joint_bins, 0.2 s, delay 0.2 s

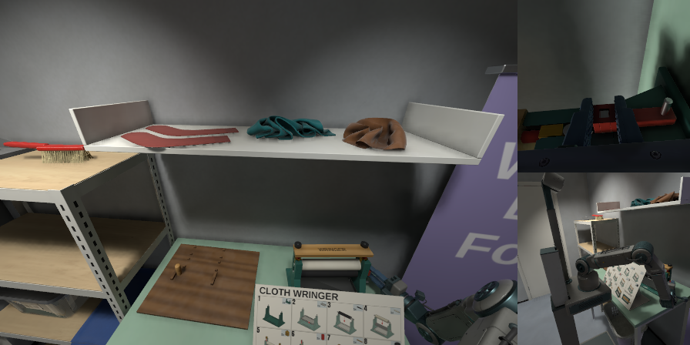R joints 56 68 14 96 -85 -75 -75, 608 -242 100, 86 51 -1, -1 0 -100, 23. Torso joints 613. Base. Camera 15 160 808, 90 10 -42, 11 -99 0

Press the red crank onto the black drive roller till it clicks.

128 128 128 128 128 128 128 88 128 128 128 128
